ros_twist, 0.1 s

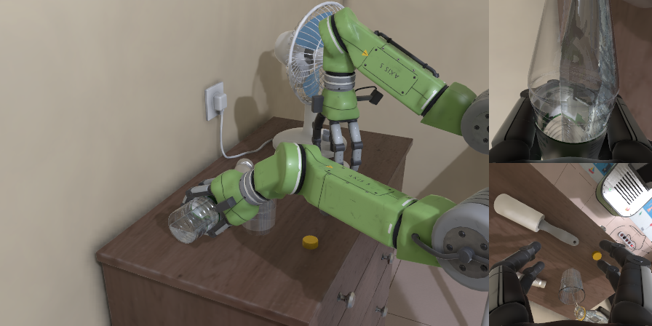R 557 -252 144, 0 0 -100, -65 76 0, 89, tips 19 -53 147, 18 53 147, -18 52 147, -18 -53 146. L 742 -5 93, 82 -6 -57, -57 6 -82, 0, tips 19 6 143, 18 -4 141, -18 -6 141, -18 4 141. Camera 270 689 593, 42 -80 -43, -89 -46 -2

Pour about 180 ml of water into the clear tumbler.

right_twist: {linear: {x: 0.000, y: 0.000, z: 0.000}, angular: {x: 0.00, y: 0.00, z: 0.00}}
right_gripper: {position: 0.090}
right_thumb: {thumb_x: 0.000, thumb_y: 0.000, thumb_z: 0.000}
right_index: {index_x: 0.000, index_y: 0.000, index_z: 0.000}
right_middle: {middle_x: 0.000, middle_y: 0.000, middle_z: 0.000}
right_ring: {ring_x: 0.000, ring_y: 0.000, ring_z: 0.000}
left_twist: {linear: {x: -0.002, y: 0.000, z: 0.003}, angular: {x: 0.00, y: 0.00, z: 0.00}}
left_gripper: {position: 0.000}
left_thumb: {thumb_x: 0.000, thumb_y: 0.000, thumb_z: 0.000}
left_index: {index_x: 0.000, index_y: 0.000, index_z: 0.000}
left_middle: {middle_x: 0.000, middle_y: 0.000, middle_z: 0.000}
left_ring: {ring_x: 0.000, ring_y: 0.000, ring_z: 0.000}
